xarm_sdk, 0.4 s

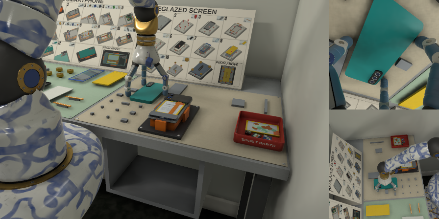R 523 58 15, -1 0 -100, -19 98 0, 121, tips 0 -69 147, 59 34 147, -59 34 147. Base. Camera -152 -419 324, 78 46 -42, 52 -85 3
arm.set_servo_cartesian([523.3, 57.7, 15.1, 179.9, -0.3, -168.9])
arm.set_gripper_position(724)
arm.move_thumb(0.0, -69.0, 146.9)
arm.move_index(59.0, 34.2, 147.0)
arm.move_middle(-59.1, 34.4, 147.0)
base.move(0.0, 0.0, 0.0)

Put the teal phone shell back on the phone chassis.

arm.set_servo_cartesian([523.6, 57.9, 13.1, 179.9, -0.2, -169.0])
arm.set_gripper_position(696)
arm.move_thumb(0.0, -62.0, 146.9)
arm.move_index(56.0, 32.3, 147.0)
arm.move_middle(-56.0, 32.5, 146.9)
base.move(0.0, -0.1, 0.0)
